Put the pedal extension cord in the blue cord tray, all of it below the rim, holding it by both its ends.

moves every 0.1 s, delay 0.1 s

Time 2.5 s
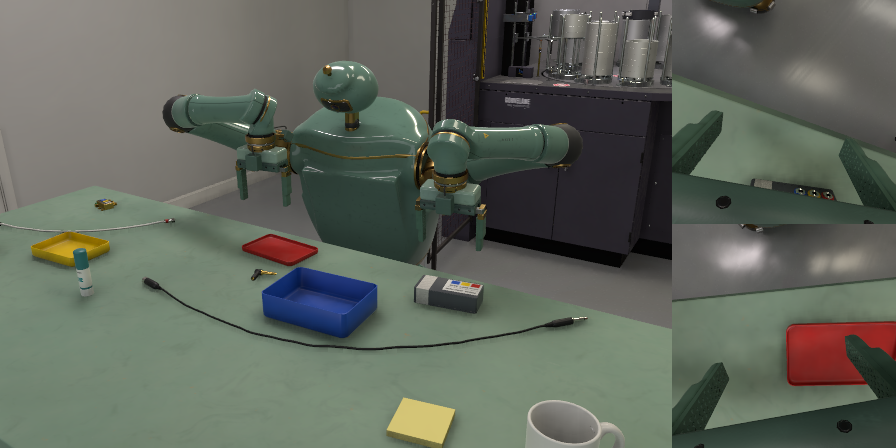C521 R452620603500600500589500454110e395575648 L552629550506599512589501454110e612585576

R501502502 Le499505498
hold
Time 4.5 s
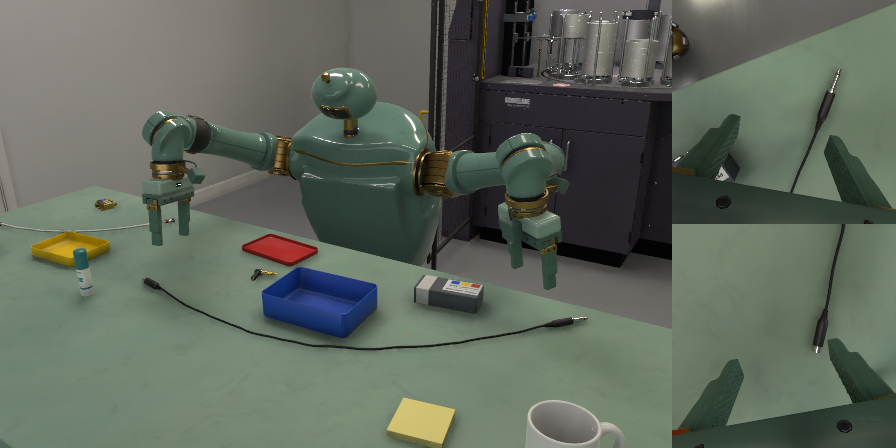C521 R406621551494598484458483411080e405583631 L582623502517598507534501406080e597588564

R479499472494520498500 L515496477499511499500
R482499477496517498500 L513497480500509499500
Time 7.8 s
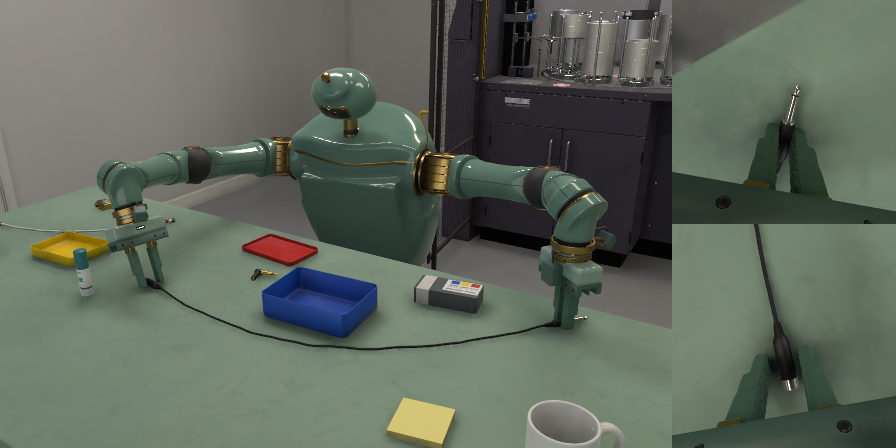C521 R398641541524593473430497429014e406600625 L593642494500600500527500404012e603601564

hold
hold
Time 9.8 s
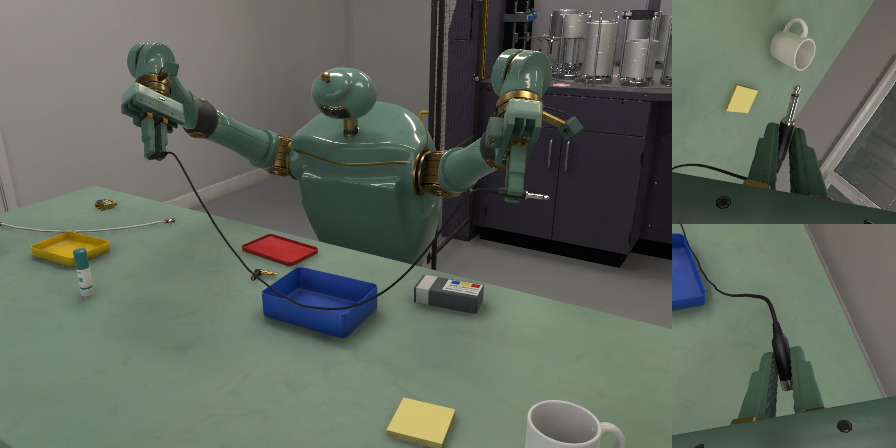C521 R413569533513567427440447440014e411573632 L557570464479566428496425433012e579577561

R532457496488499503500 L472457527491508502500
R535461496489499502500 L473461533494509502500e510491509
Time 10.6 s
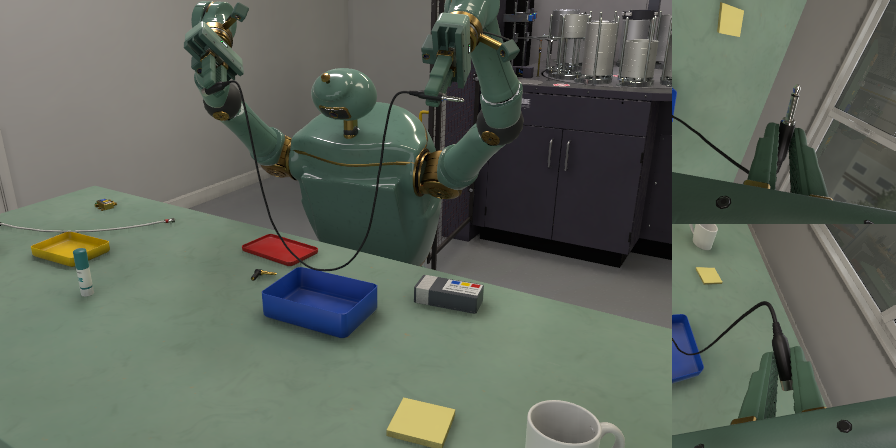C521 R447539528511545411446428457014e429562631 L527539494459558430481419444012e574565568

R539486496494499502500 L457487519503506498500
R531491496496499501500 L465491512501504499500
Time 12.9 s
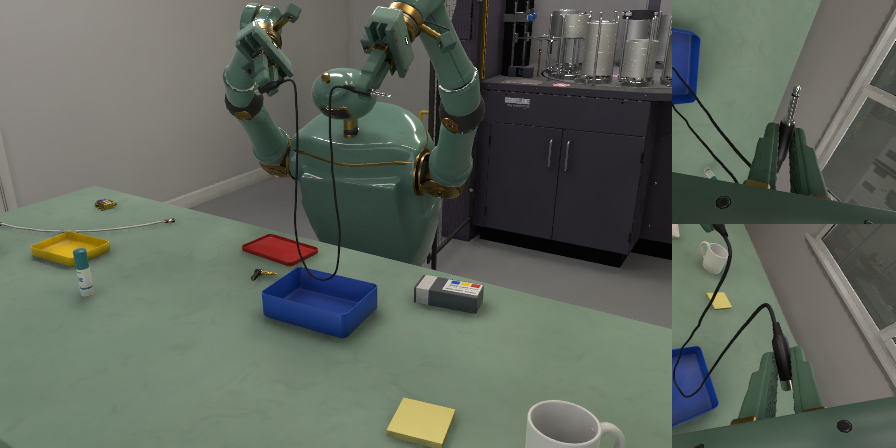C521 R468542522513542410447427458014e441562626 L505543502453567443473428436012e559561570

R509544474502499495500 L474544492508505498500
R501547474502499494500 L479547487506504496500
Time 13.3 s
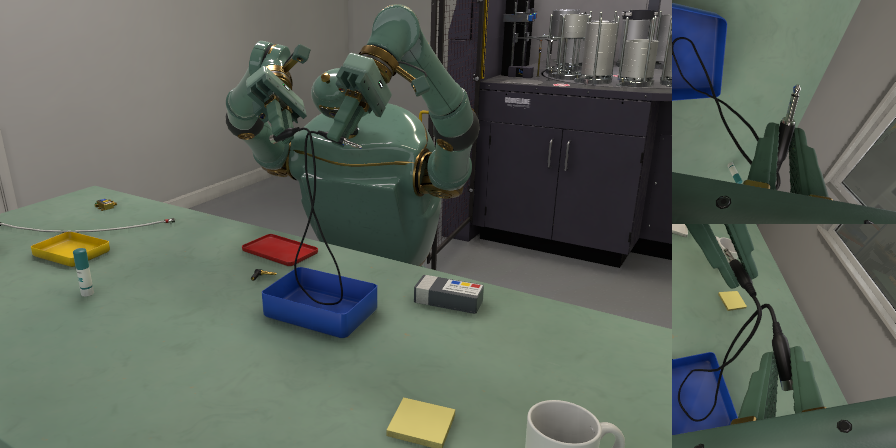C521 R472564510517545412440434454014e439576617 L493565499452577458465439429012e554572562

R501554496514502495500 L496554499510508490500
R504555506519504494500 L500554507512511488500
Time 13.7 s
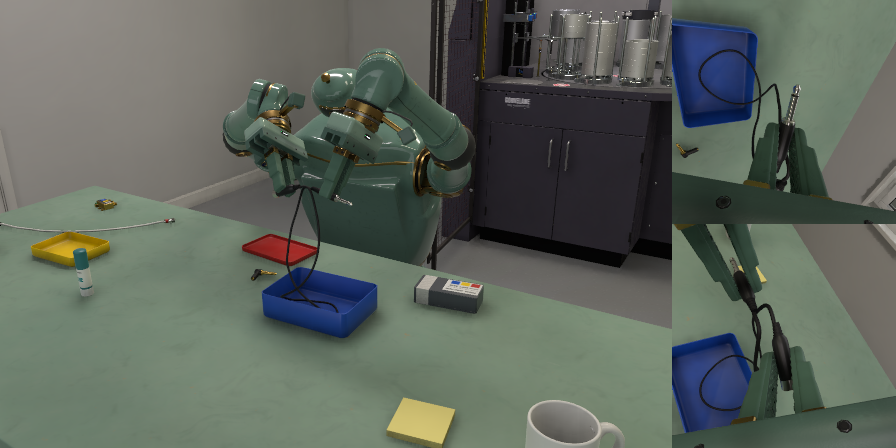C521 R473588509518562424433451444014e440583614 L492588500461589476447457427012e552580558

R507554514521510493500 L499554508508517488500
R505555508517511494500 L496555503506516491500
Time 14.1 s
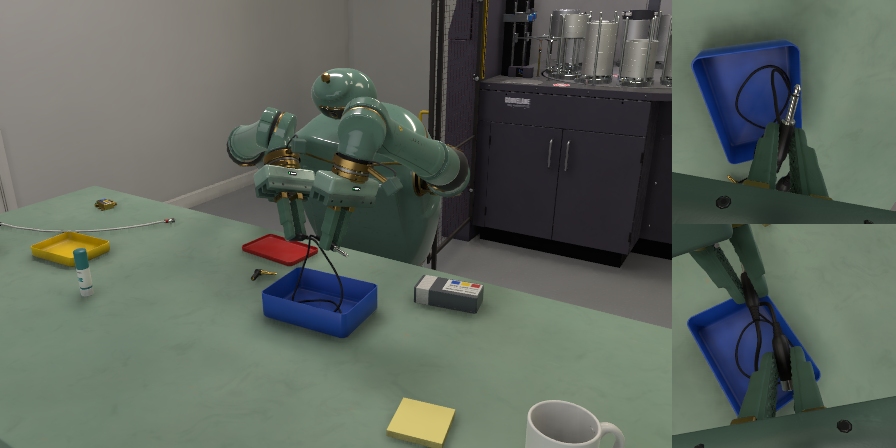C521 R476609514516578439422473444014e442588612 L491610502471596493427473437012e548588556

R500545500506504500500 L496545498502506497500
R501537500505502500500 L498539499503503498500
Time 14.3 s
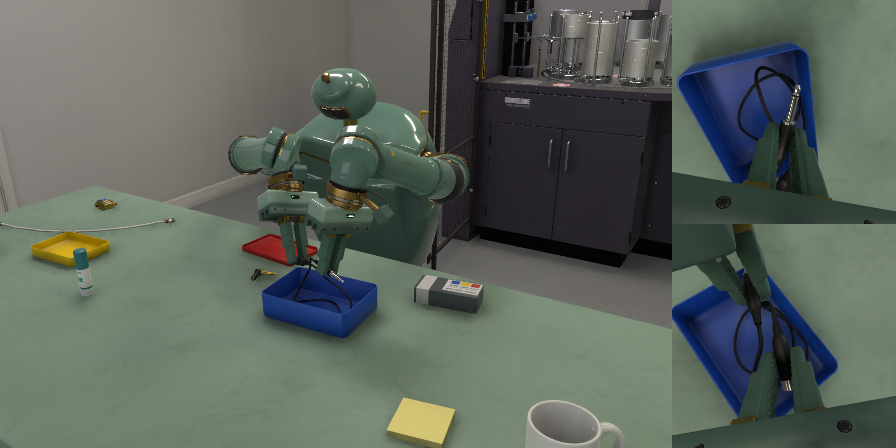C521 R476620513514581443418477447014e442593610 L490621501475597497421478443012e547594554

R501530501504501500500 L500532501503502498500
R500525502503500500500 L500526501503501498500e499510499
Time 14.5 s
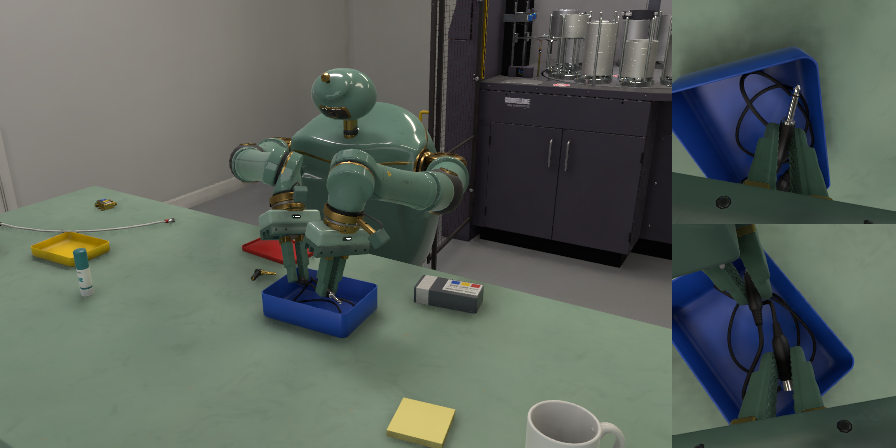C521 R476629513513583446417479448014e443597609 L489630501477597500419481444012e546599553

R500520501 L500521501e501507499
R500510500501500500500 L500511501501500500500e501505499
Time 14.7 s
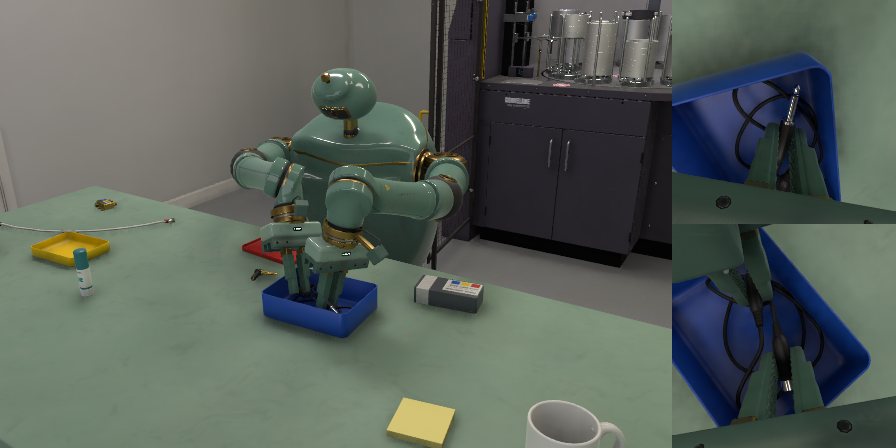C521 R476636513513585449417481447014e443601608 L489637501479598502418484445012e546602553

R501502501 L501502501
hold
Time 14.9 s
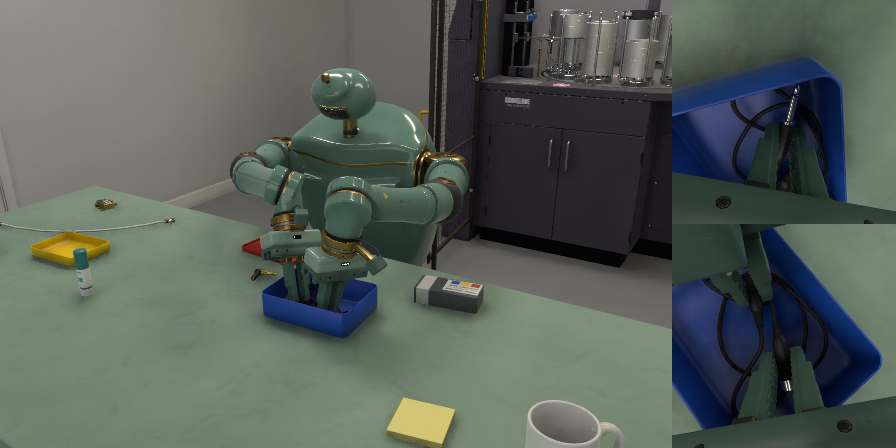C521 R476638513513585449417481447014e443601608 L489639501479598503418484445012e546603553

hold
R500499501
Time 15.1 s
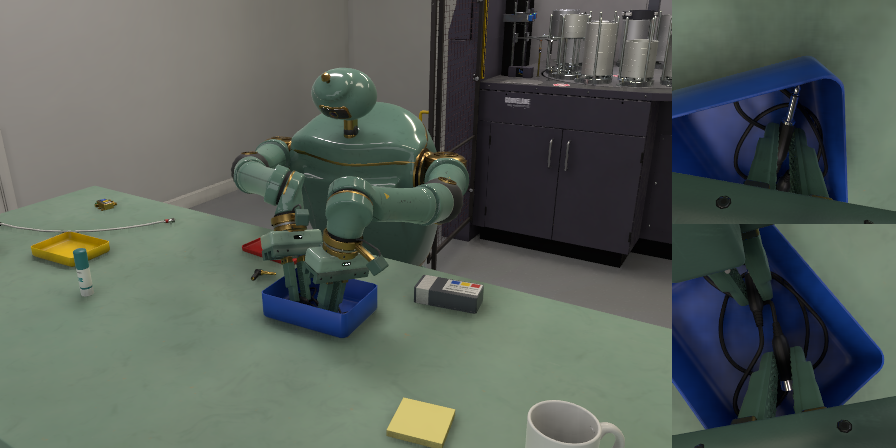C521 R476638513513585449417481447014e443601608 L489639501478598503418484445012e546603553

hold
R500499500500500500512 L500499501500500500514
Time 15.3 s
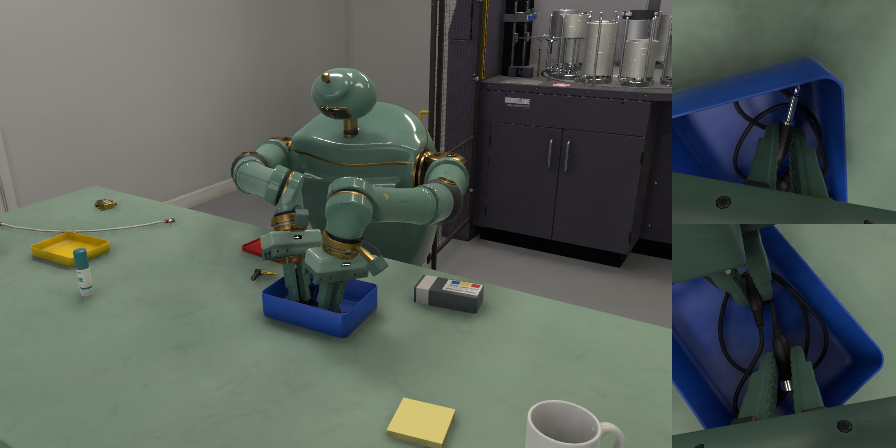C521 R476638513513585449417481447014e443601608 L489639501478598503418484445012e546603553

hold
hold
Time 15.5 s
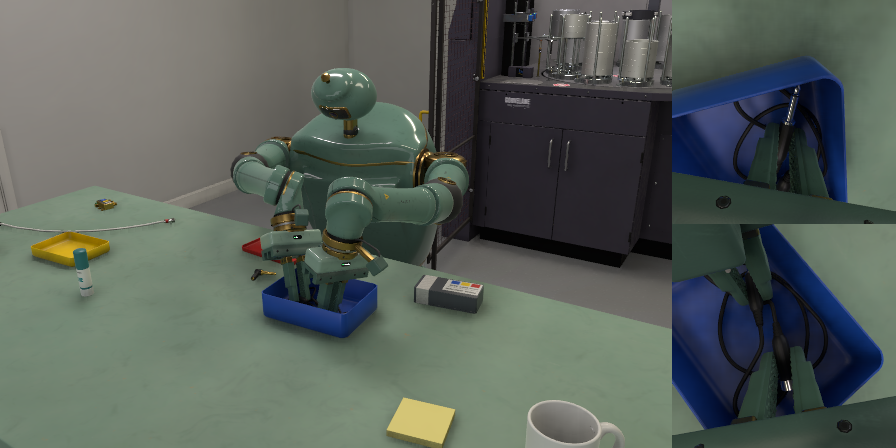C521 R476638513513585450417481447026e443601608 L489639501478598503418484445024e546603553

hold
R500496503 L501494500
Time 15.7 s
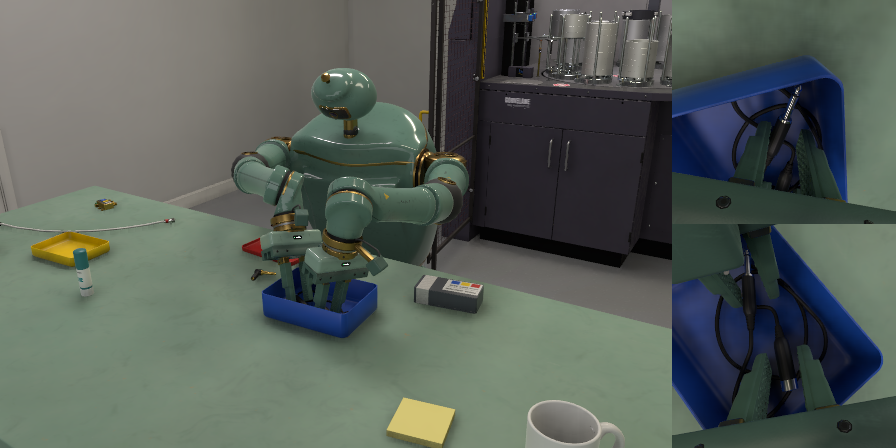C521 R476638513513585450417481447026e443601608 L489639501478598503418484445025e546603553

R498487509 L504483500
R495476515500499501500 L507471501
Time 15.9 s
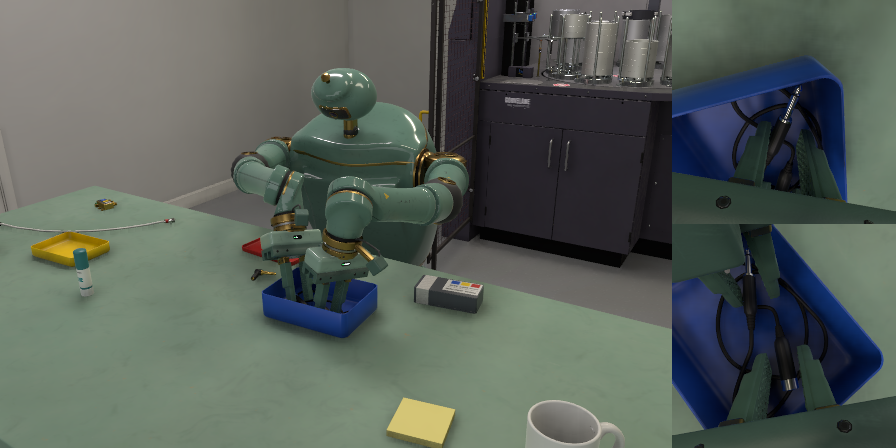C521 R476637514513585450417481447026e443601608 L489638501479598503418484445026e546603553

R494467521500498502500 L512461501499498500500
R492463525502496504510 L519457502498495499510
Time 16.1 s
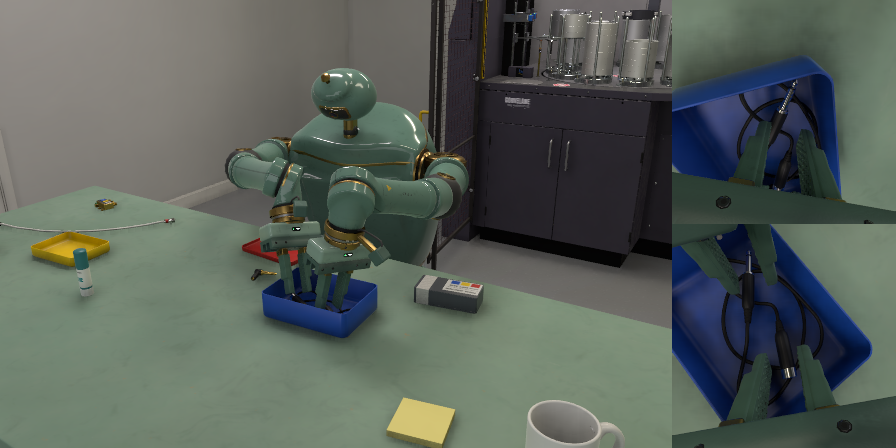C521 R475631517513585449418480446026e436595611 L491631501478598503419484444026e546597554

R487464528504493508500 L528459504497492499500
R484465529505490511536 L535464507496490499540
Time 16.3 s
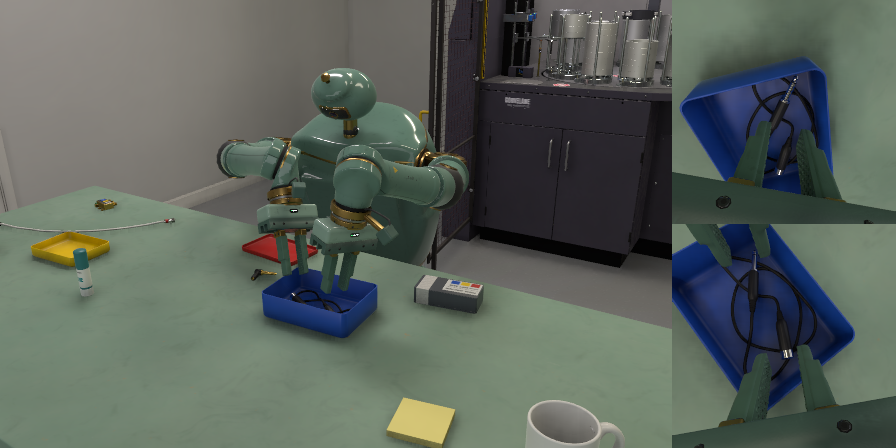C521 R473623523511587451421478443036e433589613 L496621501479598500421483441036e551593554

R482466530505489511500 L540469509496489499531
R480467531505489511530e487475515 L542472510497489499530
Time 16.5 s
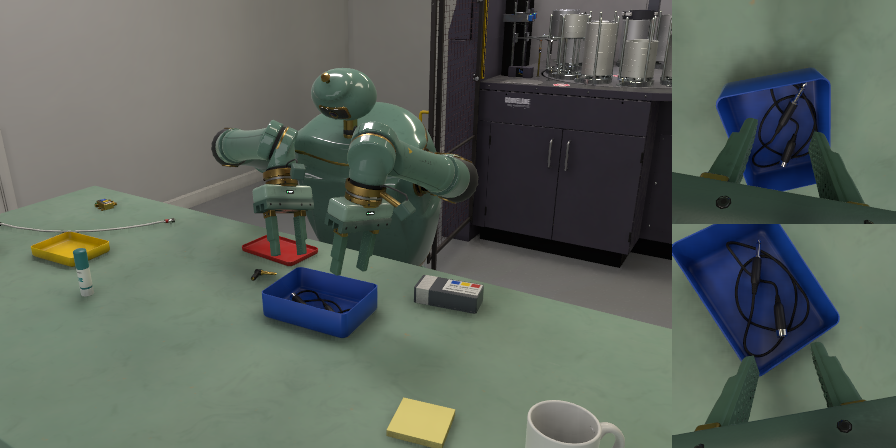C521 R469616529507589455427474437066e430583616 L504614503480598495426481435067e561590554

R479469530505489511500 L541474510497489499500
R481473527505490510515 L537477509497490499515
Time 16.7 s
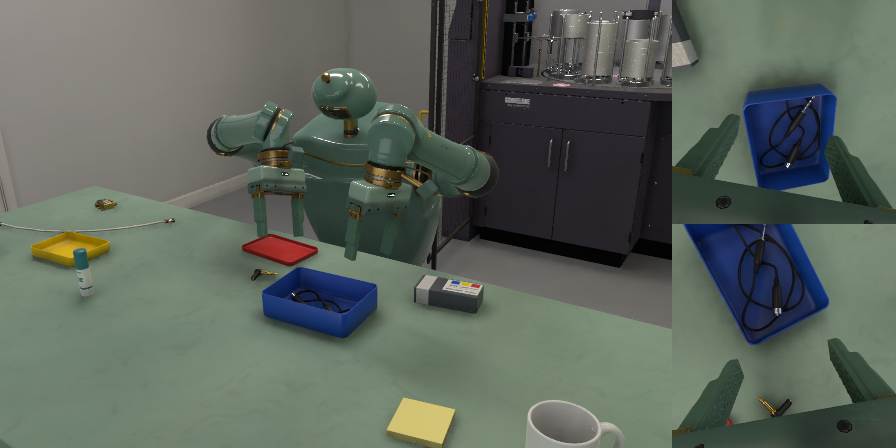C521 R466611534505590457433471432095e428580618 L510610504480598492430480431095e566589554

R485478522505493508500 L530481507498492499500
R490485515504495506500 L520487505499495499500
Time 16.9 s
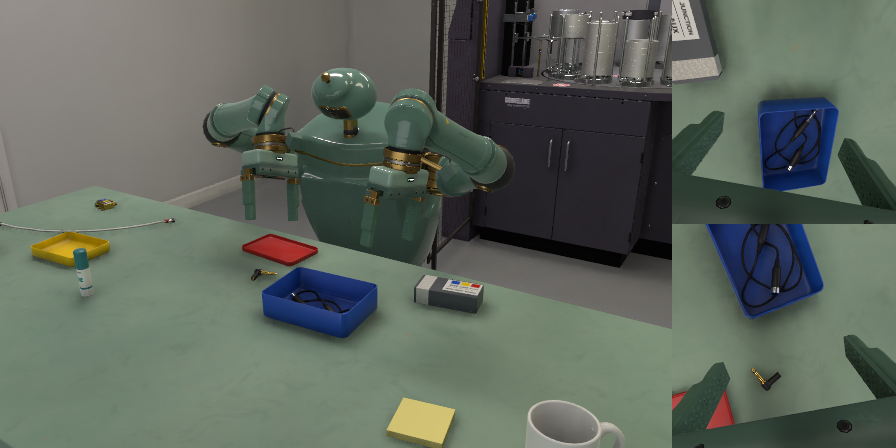C521 R462605540501592460441468426110e426576622 L519605506482597488436478427110e574587556

R495492507 L510494503
hold
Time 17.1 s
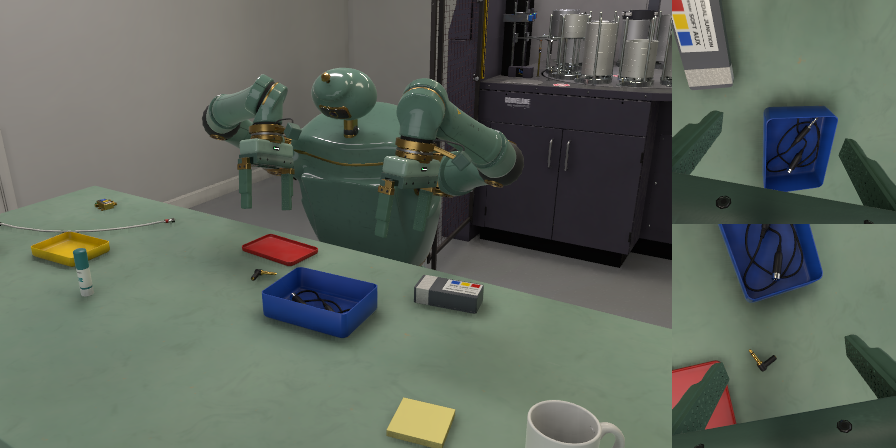C521 R460601543498593463446468422110e426572624 L524601507483597486439478424110e578585557

R500500501
hold
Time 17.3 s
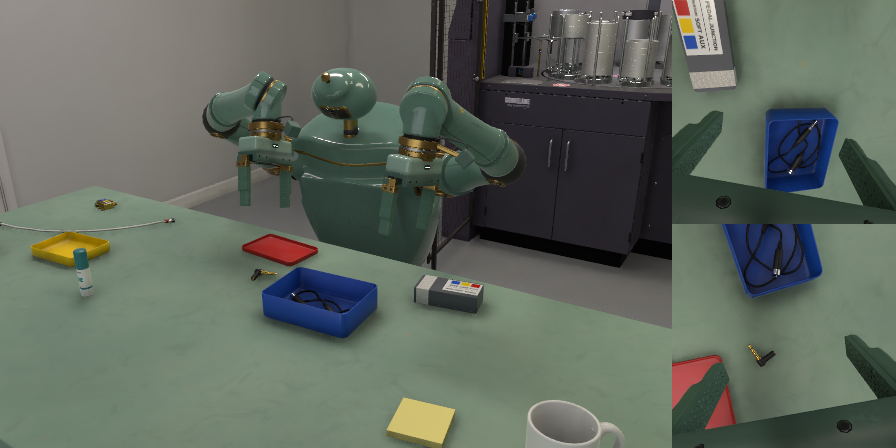C521 R459601543498593463446468422110e426572624 L524602507483598486439478424110e578585557

hold
hold
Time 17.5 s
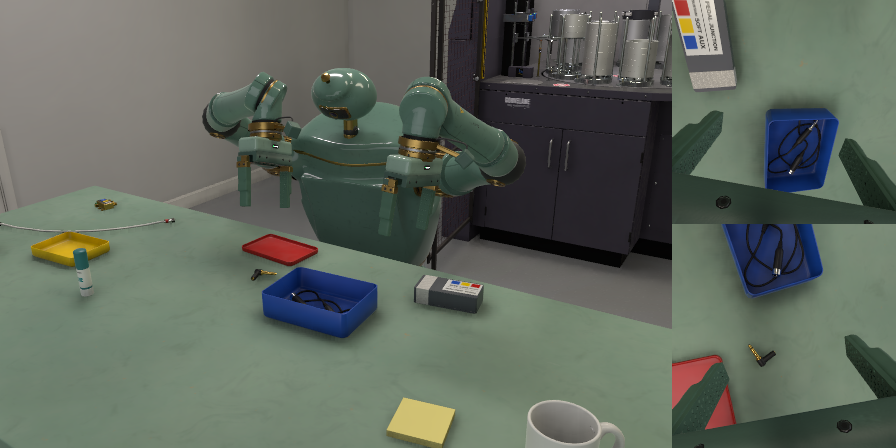C521 R459601544498593463446468422110e426572624 L524601507483598486439478424110e578585557

hold
hold
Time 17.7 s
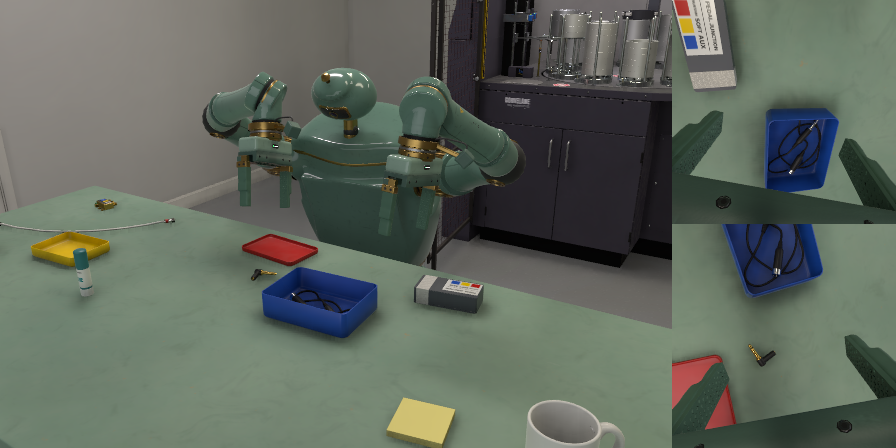C521 R459601544498593463446468422110e426572624 L524601507483598486439478424110e578585557

hold
hold
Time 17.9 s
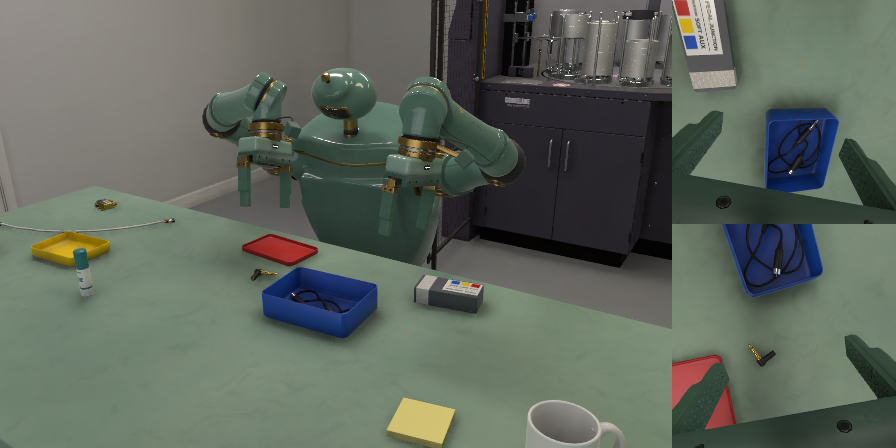C521 R459601544498593464446468422110e426572624 L524601507483598486439478424110e578585557

hold
hold
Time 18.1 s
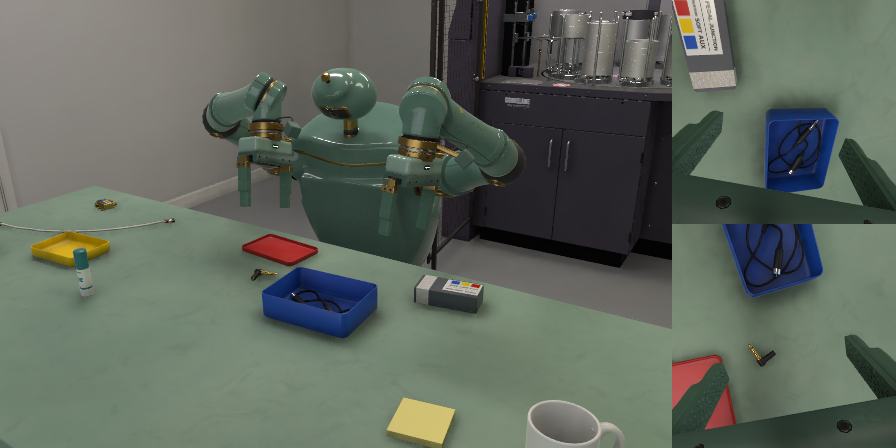C521 R459601544498593464446468422110e426572624 L524601507483598486439478424110e578585557

done
